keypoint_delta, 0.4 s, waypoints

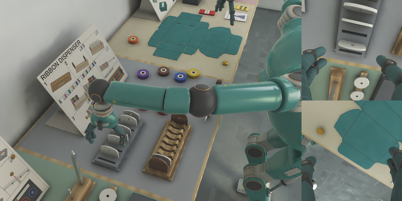R 367 766 1438, 0 100 0, -29 0 96, 126, tips 0 -75 146, 12 74 147, -12 74 147. L -159 857 710, -1 100 1, 97 2 -22, 91, tips 0 54 145, 12 -54 147, -12 -54 147. Base. Camera 1750, 0 68 73, 100 1 0

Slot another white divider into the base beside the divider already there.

R500500500m500500500 L499556503505500494496501498t500500500i500500500m500500500 B500500500
